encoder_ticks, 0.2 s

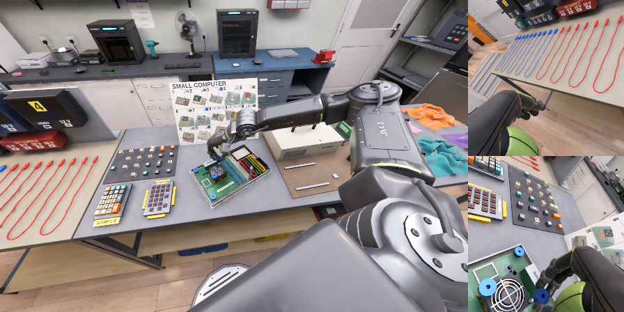R joints 98 55 -113 112 -111 39 -148, 488 -178 103, 0 0 -100, 82 58 0, 13, tips 15 32 124, 24 61 125, 6 59 125, -10 43 56, -22 42 51. L joints -12 66 40 129 54 -103 47, 349 469 220, 0 0 -100, -82 -57 0, 96, tips 15 12 123, 21 -106 124, 4 -106 125, -13 -107 122, -28 -104 102. Torso joints 469. Base. Head -28 48. Camera 92 -37 576, 59 -32 -74, -47 -88 0
3162,2679,761,3317,782,2495,361,13,15,32,124,24,61,125,6,59,125,-10,43,56,-22,42,51,1915,2795,2504,3518,2661,871,2588,96,15,12,123,21,-106,124,4,-106,125,-13,-107,122,-28,-104,102,469,0,0,2048,1729,2593

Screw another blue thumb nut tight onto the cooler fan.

3160,2680,761,3318,779,2494,363,0,15,44,120,23,56,124,6,53,123,-11,42,56,-22,42,51,1916,2796,2503,3518,2661,872,2589,96,15,12,123,21,-106,124,4,-106,125,-13,-107,122,-28,-104,102,469,0,0,2048,1729,2593
